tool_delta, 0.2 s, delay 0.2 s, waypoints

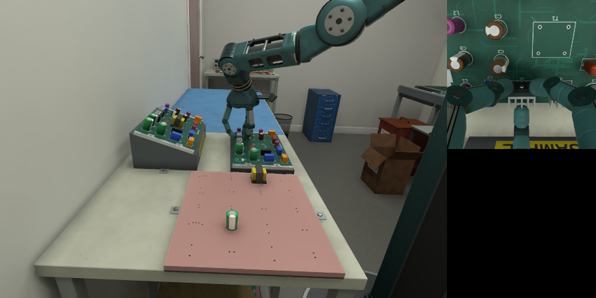R 65 278 766, 1 100 0, -52 1 -85, 26, tips 0 -20 153, 17 10 152, -21 12 153. Base. Camera 1100, 1 40 92, 100 -3 0

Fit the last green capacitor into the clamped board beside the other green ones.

R511517470500498511507t500496500i504502500m500500499 B500500500
